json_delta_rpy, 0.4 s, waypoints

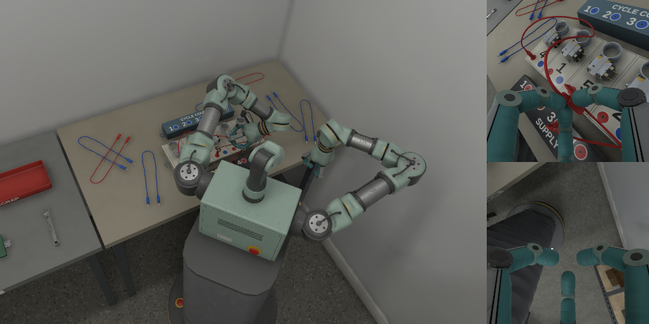R 383 -171 186, 0 0 -100, -13 -99 0, 24, tips 0 -20 132, 17 10 133, -17 10 132. L 416 199 129, -26 74 -61, 91 40 9, 8, tips 0 14 132, 8 -7 131, -7 -8 131. Base. Camera -649 -85 1540, 57 11 -81, 35 -93 11

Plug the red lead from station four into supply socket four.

{"right": {"position": {"x": -0.1, "y": -0.2, "z": 0.1}, "rotation": {"roll": 0.1, "pitch": 0.0, "yaw": 0.0}, "thumb": {"thumb_x": 0.0, "thumb_y": -0.4, "thumb_z": 0.3}, "index": {"index_x": 0.5, "index_y": 0.2, "index_z": -0.1}, "middle": {"middle_x": -0.2, "middle_y": 0.2, "middle_z": 0.2}}, "left": {"position": {"x": -18.4, "y": -53.7, "z": -56.9}, "rotation": {"roll": 1.1, "pitch": 5.7, "yaw": -2.8}, "grip": 0.00, "thumb": {"thumb_x": 0.0, "thumb_y": -4.2, "thumb_z": -2.1}, "index": {"index_x": -1.3, "index_y": 3.8, "index_z": -2.1}, "middle": {"middle_x": 1.2, "middle_y": 5.0, "middle_z": -2.9}}}
